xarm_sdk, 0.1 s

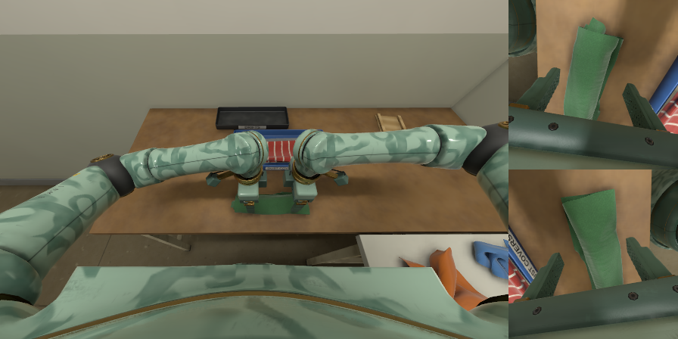R 350 -117 70, -1 4 -100, -100 -1 1, 84. L 348 10 71, 0 -4 -100, 100 0 0, 85. Base. Head 0 58. Camera 141 0 545, 53 0 -85, 0 -100 0
right.set_servo_cartesian([349.7, -116.8, 69.7, 179.6, 2.1, -89.6])
right.set_gripper_position(651)
left.set_servo_cartesian([347.5, 9.5, 70.5, -179.7, 2.4, 90.2])
left.set_gripper_position(654)
base.move(0.0, 0.0, 0.0)
head.move(0.1, 58.0)

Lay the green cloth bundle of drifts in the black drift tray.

right.set_servo_cartesian([349.8, -116.6, 63.7, 179.7, 2.1, -89.6])
left.set_servo_cartesian([347.3, 9.4, 63.5, -179.8, 2.5, 90.2])
left.set_gripper_position(666)
head.move(0.2, 58.0)
